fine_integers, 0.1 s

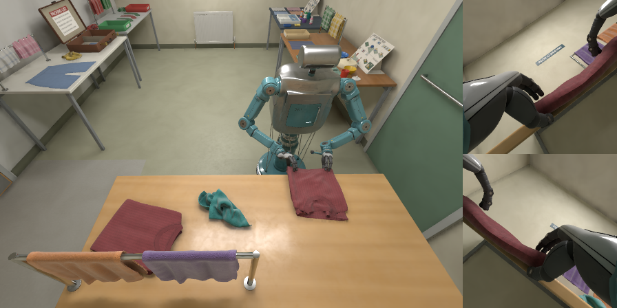R 507 -109 807, 88 23 -42, 41 11 91, 41, tips 15 20 124, 21 75 125, 4 77 125. L 507 86 806, 87 -24 -43, -41 11 -90, 45, tips 15 -18 124, 21 -77 125, 4 -79 125. Base. Camera 1320 -480 1793, -70 0 -72, 0 100 -1
50684,-10862,80657,13440,17527,11130,4085,1516,1991,12400,2116,7498,12507,396,7655,12516,50728,8575,80616,-13480,17569,-11188,4494,1531,-1779,12403,2139,-7666,12505,404,-7878,12527,0,0,0

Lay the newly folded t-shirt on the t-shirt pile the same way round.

50688,-10860,80662,13439,17526,11131,3484,1517,2463,12389,2115,7132,12503,397,7309,12509,50730,8572,80620,-13480,17568,-11189,4309,1530,-1870,12413,2140,-7467,12505,404,-7459,12523,15,-6,0
